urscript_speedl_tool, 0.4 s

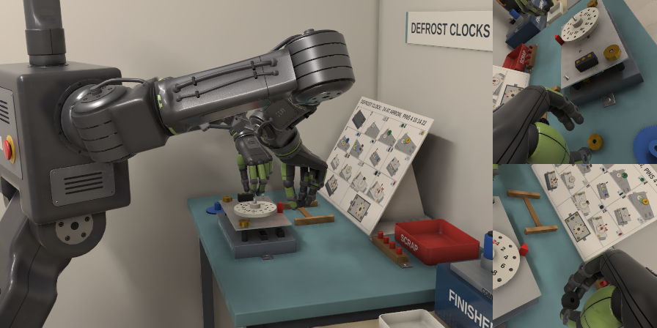R 101 391 1240, 0 100 2, 68 -1 73, 17, tips 15 29 124, 24 61 126, 6 61 126, -10 42 56, -22 42 51. L -1 455 1558, 1 100 0, -48 0 88, 31, tips 15 -24 124, 24 -70 125, 6 -70 125, -10 -40 66, -22 -39 60. Base. Camera 514, -1 24 97, 100 3 0

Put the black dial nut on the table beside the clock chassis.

speedl(in_tool([-0.047, -0.001, 0.113, 0.01, -0.01, 0.08]), a=5) # right
rq_move(251) # right
set_thumb([0.000, 0.000, 0.000]) # right
set_index([0.000, 0.000, 0.000]) # right
set_middle([0.000, 0.000, 0.000]) # right
set_ring([0.000, 0.000, 0.000]) # right
set_little([0.000, 0.000, 0.000]) # right
speedl(in_tool([0.000, 0.000, 0.000, 0.00, 0.00, 0.00]), a=5) # left
rq_move(174) # left
set_thumb([0.000, 0.000, 0.000]) # left
set_index([0.000, 0.000, 0.000]) # left
set_middle([0.000, 0.000, 0.000]) # left
set_ring([0.000, 0.000, 0.000]) # left
set_little([0.000, 0.000, 0.000]) # left
set_base([0.000, 0.000, 0.000])
